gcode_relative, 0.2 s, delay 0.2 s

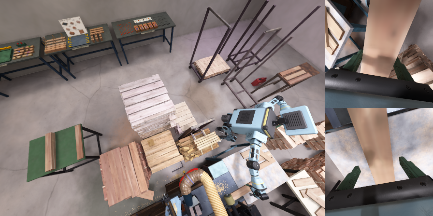R 306 -812 46, 3 6 -100, -81 58 1, 102. L 384 208 142, -4 -42 -91, 9 90 -42, 76. Base. Camera -889 -1084 1716, -20 35 -92, 85 53 2

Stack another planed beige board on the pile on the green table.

T1 G91 G1 X-2.6 Y-3.1 Z-17.8 A-0.5 B0.3 C0.0 S101.6
T2 G91 G1 X0.0 Y0.0 Z0.0 A0.0 B0.0 C0.0 S65.8
